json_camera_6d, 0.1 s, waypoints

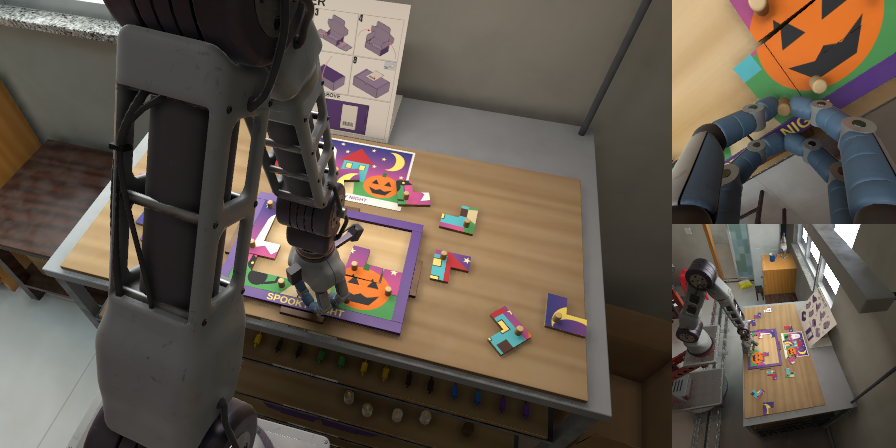R -28 128 867, 2 62 79, 64 60 -48, 7, tips 19 -11 146, 18 12 146, -18 6 144, -18 -6 144. Base. Camera 1677, -1 -63 -78
{"arm": {"position": [-0.028, 0.128, 0.867], "rotation": [0.767, -0.515, 0.382, 0.641, 0.596, -0.483], "gripper": 0.007, "thumb": [0.019, -0.011, 0.146], "index": [0.018, 0.012, 0.146], "middle": [-0.018, 0.006, 0.144], "ring": [-0.018, -0.006, 0.144]}, "base": [0.000, 0.000, 0.000]}

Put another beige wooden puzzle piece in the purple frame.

{"arm": {"position": [-0.028, 0.126, 0.867], "rotation": [0.767, -0.514, 0.384, 0.641, 0.597, -0.482], "gripper": 0.000, "thumb": [0.019, -0.005, 0.144], "index": [0.018, 0.002, 0.142], "middle": [-0.018, 0.000, 0.141], "ring": [-0.018, -0.001, 0.142]}, "base": [0.000, -0.001, 0.000]}
